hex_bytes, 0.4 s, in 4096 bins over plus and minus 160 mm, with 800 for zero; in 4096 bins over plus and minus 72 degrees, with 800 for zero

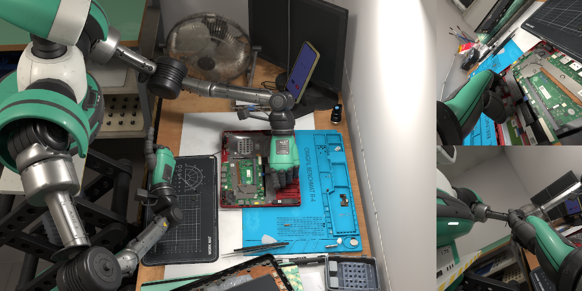R -267 1090 1183, -69 6 72, 58 -55 60, 0, tips 54 100 77, 23 46 56, 5 45 53, -13 42 46, -29 41 43. L 86 1236 1175, 0 100 1, 3 -1 100, 1, tips 18 -35 106, 18 -59 108, 7 -44 74, -10 -40 65, -21 -39 59. Base. Camera 1246, -4 68 73, 100 6 0

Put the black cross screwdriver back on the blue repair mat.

86F8D47837F884B85FFFF800800800800800800800800800800800800800800800802805789800800800C9D7FD88680F7E274D7F5800800800800800800800800800800800800
